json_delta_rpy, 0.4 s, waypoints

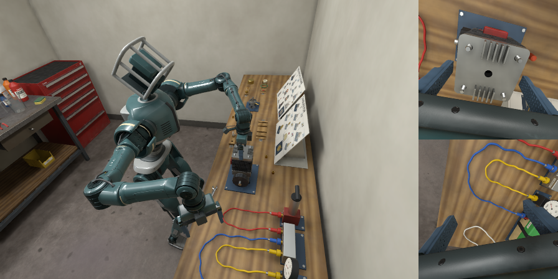R 453 -484 308, 12 -1 -99, 82 57 9, 110. L 501 11 219, 0 0 -100, -2 100 0, 110. Base. Camera 634 -824 992, -27 73 -63, 96 28 -9

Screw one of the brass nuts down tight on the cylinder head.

{"right": {"position": {"x": -0.2, "y": 0.0, "z": 0.4}}, "left": {"position": {"x": -0.3, "y": 0.6, "z": 44.9}, "rotation": {"roll": -0.3, "pitch": 0.1, "yaw": 0.1}}, "base": {"forward": 0.4, "left": -0.3, "turn_left": 0.0}}
